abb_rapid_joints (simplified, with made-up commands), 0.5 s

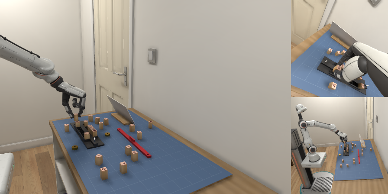R joints -39 -10 128 -49 41 50, 479 258 88, 2 -1 -100, 100 8 2, 5, tips 22 48 176, 22 84 178, 10 64 89, -15 61 79, -31 60 72. Torso joints 359. Base. Camera 344 -891 489, 41 87 -26, 91 -42 3
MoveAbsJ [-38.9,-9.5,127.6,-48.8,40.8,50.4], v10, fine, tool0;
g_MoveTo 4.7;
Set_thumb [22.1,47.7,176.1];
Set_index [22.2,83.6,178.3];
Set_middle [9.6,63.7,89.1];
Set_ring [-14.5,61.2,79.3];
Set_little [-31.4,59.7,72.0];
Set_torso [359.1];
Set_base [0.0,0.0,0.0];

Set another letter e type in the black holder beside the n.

MoveAbsJ [-39.1,-8.4,131.2,-54.7,35.1,59.1], v60, fine, tool0;
g_MoveTo 0.0;
Set_thumb [23.6,58.9,173.0];
Set_index [23.7,70.8,174.4];
Set_middle [9.5,63.8,89.2];
Set_ring [-14.9,61.7,79.0];
Set_little [-30.8,59.6,72.0];
Set_base [0.1,0.0,0.0];
